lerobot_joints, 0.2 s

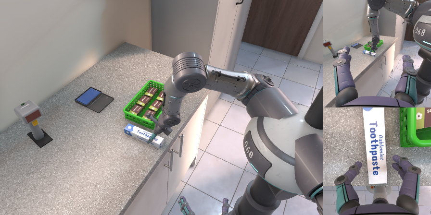R joints 121 1 -17 119 0 18 125, 318 -303 39, 31 -28 -91, -67 -75 0, 51, tips 0 -32 96, 8 31 97, -8 31 97. L joints 135 54 29 111 30 -61 -42, 292 95 287, -13 -99 -7, -97 14 -21, 83, tips 0 50 96, 8 -49 97, -8 -49 97. Torso joints 435. Camera 441 301 810, -18 -68 -71, -97 24 1
{"right_j1.pos": 120.8, "right_j2.pos": 1.1, "right_j3.pos": -16.9, "right_j4.pos": 119.5, "right_j5.pos": -0.1, "right_j6.pos": 18.5, "right_j7.pos": 124.5, "right_grip.pos": 62, "right_thumb_x.pos": 0.0, "right_thumb_y.pos": -31.8, "right_thumb_z.pos": 96.1, "right_index_x.pos": 7.6, "right_index_y.pos": 30.6, "right_index_z.pos": 96.9, "right_middle_x.pos": -7.6, "right_middle_y.pos": 30.7, "right_middle_z.pos": 96.9, "left_j1.pos": 134.6, "left_j2.pos": 53.8, "left_j3.pos": 28.9, "left_j4.pos": 110.7, "left_j5.pos": 29.6, "left_j6.pos": -60.8, "left_j7.pos": -42.3, "left_grip.pos": 100, "left_thumb_x.pos": 0.0, "left_thumb_y.pos": 50.0, "left_thumb_z.pos": 96.0, "left_index_x.pos": 7.6, "left_index_y.pos": -49.4, "left_index_z.pos": 96.7, "left_middle_x.pos": -7.6, "left_middle_y.pos": -49.4, "left_middle_z.pos": 96.7, "t1.pos": 435.2}

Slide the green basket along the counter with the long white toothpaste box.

{"right_j1.pos": 129.9, "right_j2.pos": -0.7, "right_j3.pos": -17.2, "right_j4.pos": 122.5, "right_j5.pos": 0.2, "right_j6.pos": 12.2, "right_j7.pos": 123.6, "right_grip.pos": 67, "right_thumb_x.pos": 0.0, "right_thumb_y.pos": -34.7, "right_thumb_z.pos": 96.1, "right_index_x.pos": 7.6, "right_index_y.pos": 34.6, "right_index_z.pos": 96.8, "right_middle_x.pos": -7.6, "right_middle_y.pos": 34.1, "right_middle_z.pos": 96.9, "left_j1.pos": 134.6, "left_j2.pos": 53.8, "left_j3.pos": 28.9, "left_j4.pos": 110.7, "left_j5.pos": 29.5, "left_j6.pos": -60.8, "left_j7.pos": -42.3, "left_grip.pos": 100, "left_thumb_x.pos": 0.0, "left_thumb_y.pos": 50.0, "left_thumb_z.pos": 96.0, "left_index_x.pos": 7.6, "left_index_y.pos": -49.4, "left_index_z.pos": 96.7, "left_middle_x.pos": -7.6, "left_middle_y.pos": -49.4, "left_middle_z.pos": 96.7, "t1.pos": 435.2}
